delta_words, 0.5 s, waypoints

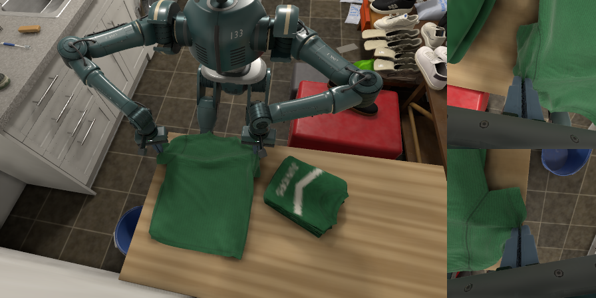R -326 886 503, 1 100 -1, -99 1 -12, 2. L 58 840 456, -1 100 -1, -99 0 17, 3. Base. Camera 1738, -7 87 48, 100 8 0

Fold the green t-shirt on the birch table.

R right 0 close 2 L left 14 down 18 away 3 tipaway 0 close 3 B500500500
